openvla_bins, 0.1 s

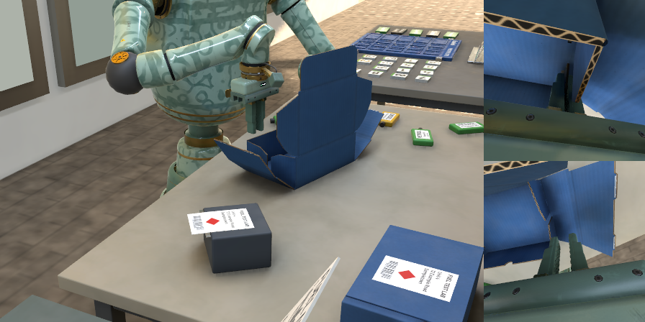R 32 -80 1303, 2 91 42, -70 31 -64, 16. L 258 -42 1509, 30 95 6, 74 -27 62, 3. Base. Camera 589, 0 -92 -40

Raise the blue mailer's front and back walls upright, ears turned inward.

118 130 114 129 129 126 0 128 128 128 128 128 128 9 128 128 128
